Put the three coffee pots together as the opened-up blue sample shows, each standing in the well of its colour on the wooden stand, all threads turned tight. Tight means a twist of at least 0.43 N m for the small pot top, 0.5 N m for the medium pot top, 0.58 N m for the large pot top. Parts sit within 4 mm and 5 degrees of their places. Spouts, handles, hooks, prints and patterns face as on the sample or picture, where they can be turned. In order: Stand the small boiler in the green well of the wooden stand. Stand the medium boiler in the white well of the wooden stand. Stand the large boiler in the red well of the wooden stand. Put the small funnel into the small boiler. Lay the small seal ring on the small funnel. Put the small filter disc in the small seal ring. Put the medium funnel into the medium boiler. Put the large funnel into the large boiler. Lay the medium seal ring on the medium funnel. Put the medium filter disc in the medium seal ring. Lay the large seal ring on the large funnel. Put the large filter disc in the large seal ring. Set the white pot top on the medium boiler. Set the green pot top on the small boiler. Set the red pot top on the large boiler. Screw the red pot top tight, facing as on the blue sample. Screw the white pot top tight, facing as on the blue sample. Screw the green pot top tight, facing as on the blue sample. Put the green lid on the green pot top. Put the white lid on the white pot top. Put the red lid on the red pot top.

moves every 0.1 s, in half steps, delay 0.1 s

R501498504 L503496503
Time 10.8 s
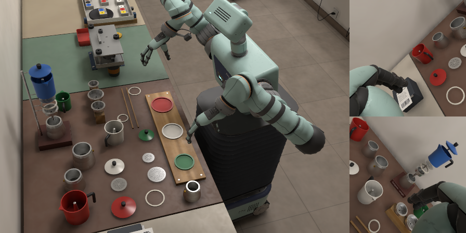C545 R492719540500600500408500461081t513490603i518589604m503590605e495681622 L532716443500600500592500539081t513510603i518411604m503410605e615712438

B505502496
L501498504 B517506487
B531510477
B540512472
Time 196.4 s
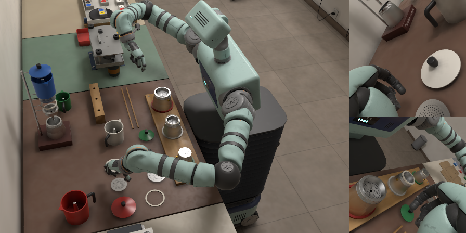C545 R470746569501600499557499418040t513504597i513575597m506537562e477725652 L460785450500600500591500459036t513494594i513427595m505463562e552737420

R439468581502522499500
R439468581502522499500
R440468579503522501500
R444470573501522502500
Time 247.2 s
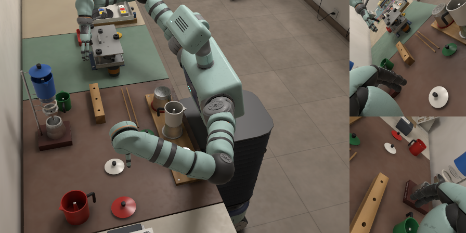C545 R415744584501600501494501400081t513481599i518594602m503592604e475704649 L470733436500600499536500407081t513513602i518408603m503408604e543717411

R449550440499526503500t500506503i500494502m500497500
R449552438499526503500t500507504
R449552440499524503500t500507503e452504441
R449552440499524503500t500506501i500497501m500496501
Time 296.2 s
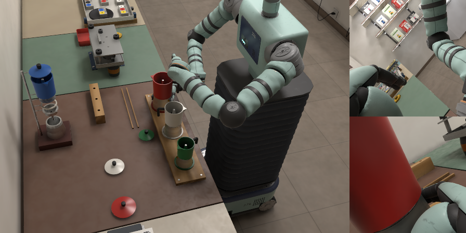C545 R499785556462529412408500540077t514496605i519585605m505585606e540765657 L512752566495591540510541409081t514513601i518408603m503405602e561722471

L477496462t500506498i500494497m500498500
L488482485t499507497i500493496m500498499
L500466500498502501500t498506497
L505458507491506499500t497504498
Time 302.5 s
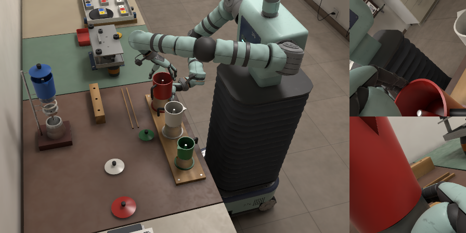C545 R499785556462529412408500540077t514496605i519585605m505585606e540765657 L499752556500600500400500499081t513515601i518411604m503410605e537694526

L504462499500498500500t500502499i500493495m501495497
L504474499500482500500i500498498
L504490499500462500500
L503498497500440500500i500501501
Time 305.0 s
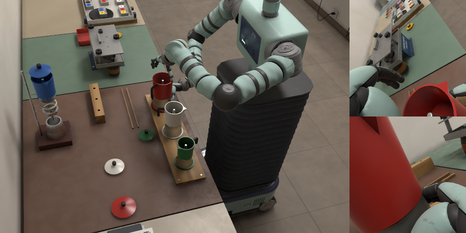C545 R499785556462529412408500540076t515497605i519584605m505585606e540765657 L499748556500600500562500422081t513518599i518403600m504403601e553707477

Rt496536499m499482500 L501524502t500497501i500503502m500502502e501534504
L503518501t500495502i500505503m500504503e501528504
L503510501i500506503m500505503e501522504
L502504499i500506503m500506503e501518504
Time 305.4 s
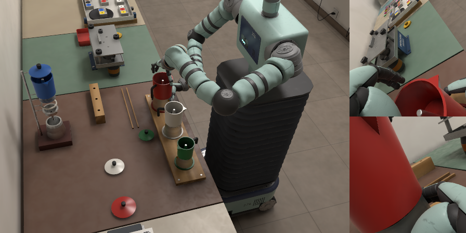C545 R499785556462529412408500540076t514496605i519584605m505585606e540765657 L499753556500600500562500422081t513516600i518405601m504404602e554713477

L500502500t500499501i500505503m500506502e501514502
L500502500t500499501i500504502m500505501e501510502
Lt500498501i500501500m500505500
Lt500496502m500505500
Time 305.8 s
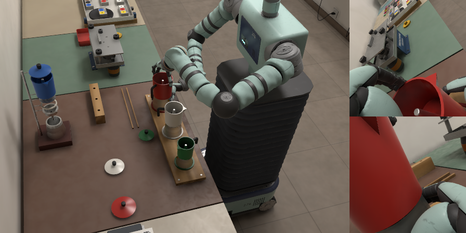C545 R499785556462529412408500540076t514496605i519584605m505585606e540765657 L499754556500600500562500422081t513513602i518410604m504411605e554717478

Lm500506500
Lt500497502m500501501
Lt500494501i500506502m500503500
Lt500477504i499516504m500508501
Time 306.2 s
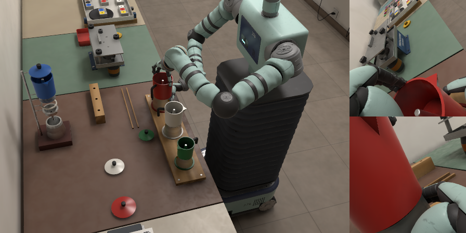C545 R499785556462529412408500540076t514496605i519584605m505585606e540765657 L499754556500600500562500422081t513512603i518411604m504415605e554717478

Lt501462502i499526504m500514500
L502502499500504500500t501459501i499528503m500515500
L502502499500518500500t501458500i499530502m500518499
L502502499500534500500t500457501
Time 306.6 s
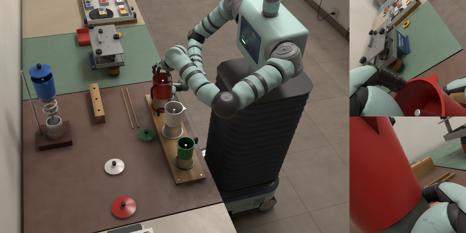C545 R499785556462529412408500540076t514497605i519584605m505585606e540765657 L499754556500600500561500421081t514509604i518414605m503416605e554716478

L502502499500544500500
L502502499500546500500t499457501
L501502497502546499500
L501502497502546499500t497456501i500527502m502516499
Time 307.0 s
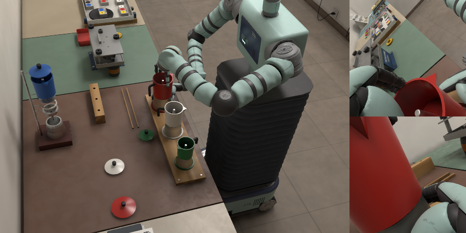C545 R499785556462529412408500540076t514496605i519584605m505585606e540765657 L499754557500600499536499407081t515510604i517415605m502417605e552716480

L502502499500546500500
L502502499500544500500t492457500
L504502499503534501500
L503502497503524501500t489457500
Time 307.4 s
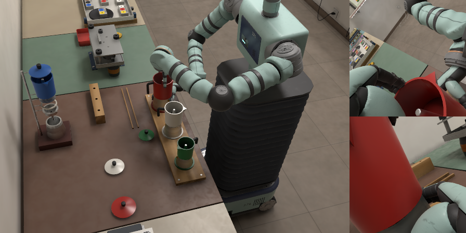C545 R499785556461529413409500541076t515496605i519584605m504585606e540766657 L499754557500600499505499400081t519509604i516415605m502417605e549714484

L503502497502522499500
L502502499502522499500t486458499i502528502m504516499
Rt495535499m500482500 L502502499502520499500t485457499
L501502497502520499500t483457499m505516499
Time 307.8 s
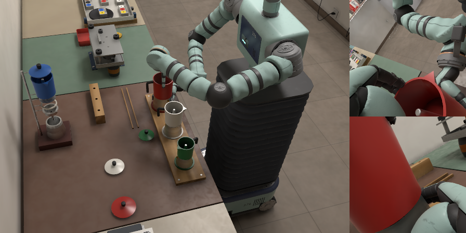C545 R499785556460529413409499541076t515497605i518584605m504585606e540766656 L499754556500600499491499400080t520509604i516415605m501417605e548713486

L501502497502522499500
R500498500500500500500 L500498500500498500500t481457498
hold
Lt484457498i501526502
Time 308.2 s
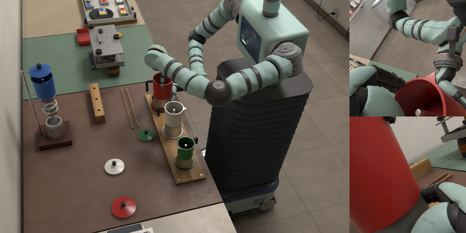C545 R499784556459529414410499543076t514497605i518584605m504585606e541766656 L499754556500600499488499401081t515509604i518415605m502417605e547712487

hold
Lt488457499
Rt495528501i500485503m500485501
R502498499t499510502i500494502m500494501 L502500499502500499500t497457500
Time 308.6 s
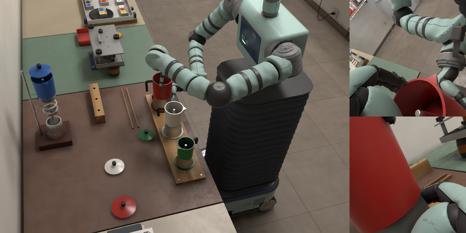C545 R499784556459529414410499543076t514497605i518584605m504585606e541766656 L499754556500600499490499401080t506509603i520416606m504417605e548712486

R502494499t501500500i499500500m500501500 L504500499502494499500t501458501i498525502
R502494499t501499500i500500501
R503492501t501500500i500500501m500501499 Lt506458502
Rt501499500i501501500m500502499 Lt508458502i497525502
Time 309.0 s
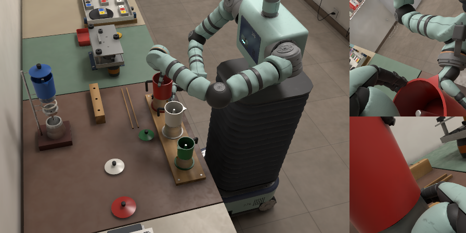C545 R499784556459529413409499542081t514494605i517587605m504587606e541766656 L499754556500600499494499400079t502508602i521417606m505417605e548712485

R501496504t501497499i500503499m500505497 Lt510458502i496525502
R505494509t500490495i500507496m500510495
R511492517t499488494i500508495m500507497 Lt511457502m499516500
R519488533t498492496i500505497m500503499
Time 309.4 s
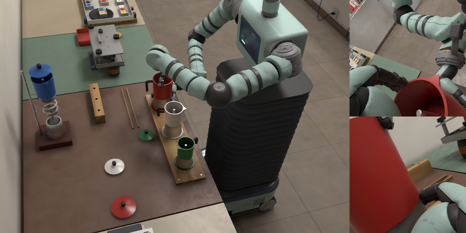C545 R500783557460529413409500541081t515490603i517591604m504592604e541766658 L499754556500600499493499400080t505509603i520416606m505417605e548712485

R529484547t501498499 Lt512457502i496525502
R546482553t501500500
R565484557m499500500 Lt512457501
R572484554t501500500
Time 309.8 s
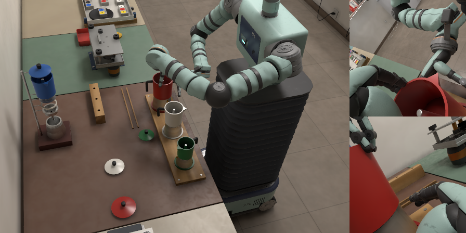C545 R506780567460529413409500541081t514483600i517593603m504595602e545764668 L498754556500600499492499400080t508509603i519416606m504418606e548712486

R571486546t498501500
R560490535 Lt509457501i497526502
R545492528t498500500
R527494515
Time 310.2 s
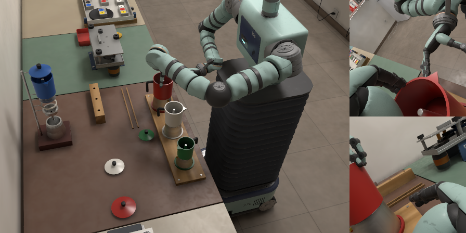C545 R521778578460529413409500541081t513484600i517593603m503595602e556764678 L498753556500600499492499400080t512509604i518416606m503418606e548712486

hold
hold
hold
hold
hold
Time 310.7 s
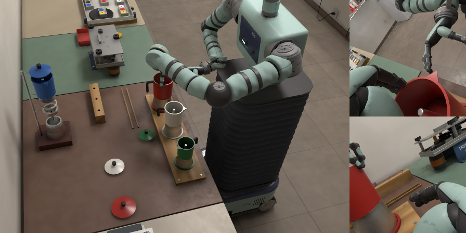C545 R524777580460529413409500541081t513483600i517593603m503595602e558764680 L498753556500600499492499400080t513510604i517416606m503418606e548712486

hold
R503498497
hold
R502498499
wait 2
L504502499502516499500
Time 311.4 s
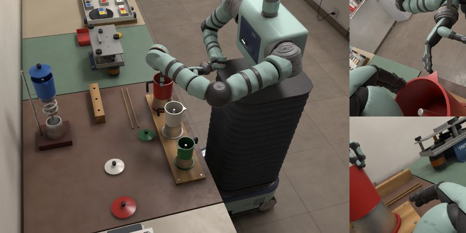C545 R524778579460529413409500541081t513483600i517593603m503595602e559764680 L498753556500600499492499400080t513510604i517416606m503418606e548712486

L504502499502538499500
L502504499502558499500
L502504499502572499500t499456500i499525502
L504504499500578500500t495456500m503513499
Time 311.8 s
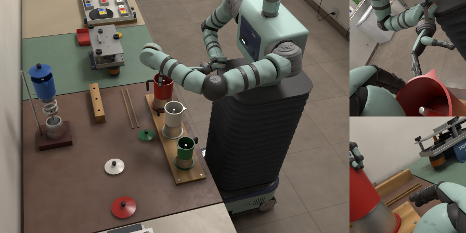C545 R524777579460529413409500541081t513483600i517593603m503595602e559764680 L498753557500600499460499408079t521509604i515415605m502419606e545709491

L504504499500580500500t493457500
L505504496500582500500t492457500m504514499
L505504496500582500500
L503504497499582498500t492457500i501526502
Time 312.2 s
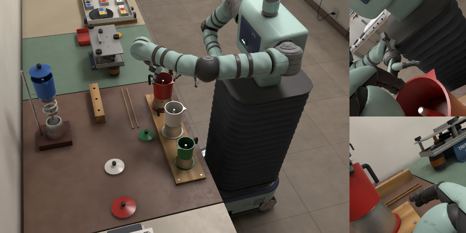C545 R524778580460529413409500541081t513483600i517593603m503595602e559764680 L498753557499600499415499447079t518509604i515415605m502418606e539701507

L503504497499578498500
L503504497499566498500
L503502497499550498500
L503502497502528499500
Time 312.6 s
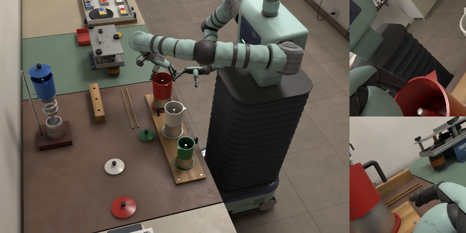C545 R524778580460529413409500541081t513483600i517593603m503595602e558764680 L498753557499600499400499497080t512509604i517415605m503418606e537696524

hold
L503502497499504498500
hold
hold
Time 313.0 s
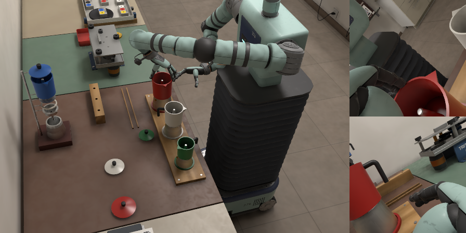C545 R524777579460529413409500541081t513483600i517593603m503595602e558764680 L498753557499600500400499504080t512509604i517415605m503418605e537695527

Lt498468503i499519503m502512500
Lt499490502i500506501m501504500
L505500496t500501500i500499500m500499500
L503498497m500499500
Lt500501499i500499500m500498500
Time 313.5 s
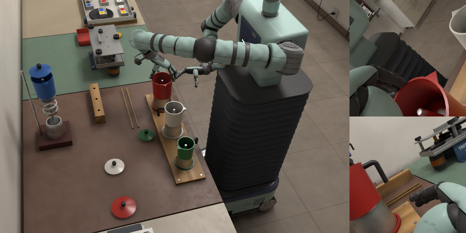C545 R524778579460529413409500541081t513483600i517593603m503595602e558764680 L498753557499600500400499504081t511511603i517413605m503416605e537695527

L504494499t500502499i499500500m500498500
L506486498t500506497i500495498m500493499
L504478499t500509495i500490494m501486495
L504468499t500506497i501489493m501486494
